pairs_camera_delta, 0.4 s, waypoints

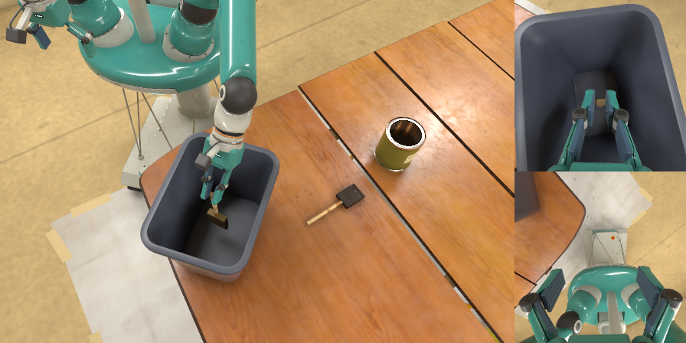R -401 -259 849, 0 48 88, -97 -21 12, 96. L -99 49 870, -27 84 47, -88 -42 24, 15. Camera 1796, 0 -48 -88

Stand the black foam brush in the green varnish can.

R: position x=+0 y=+0 z=+0 rotation rx=+0.0 ry=-0.1 rz=+0.0 | L: position x=+0 y=+0 z=+0 rotation rx=+0.0 ry=+0.0 rz=+0.0 grip=+14
